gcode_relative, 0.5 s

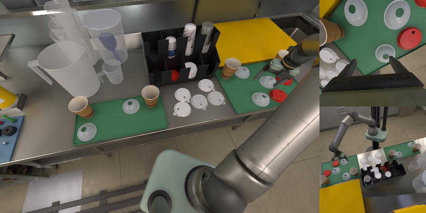R 622 -186 125, 1 11 -99, 1 -99 -11, 97. Base. Head 20 60. Camera -5 173 672, 46 17 -87, 35 -94 0

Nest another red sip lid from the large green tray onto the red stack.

G91 G1 X31.7 Y-110.0 Z-21.2 A-1.0 B0.7 C12.9 S97.3
